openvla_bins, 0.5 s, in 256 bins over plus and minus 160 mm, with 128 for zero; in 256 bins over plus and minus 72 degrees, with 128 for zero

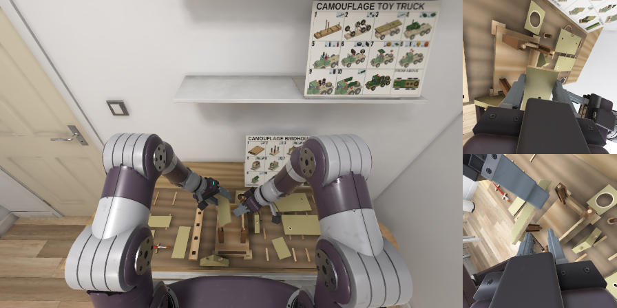R 33 219 706, -58 54 61, 54 -31 78, 30. L -38 185 744, 60 51 62, 79 -49 -37, 54. Base. Camera 865, 0 -73 -69

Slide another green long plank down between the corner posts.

124 115 107 85 149 180 81 135 133 118 138 138 131 120 128 128 128
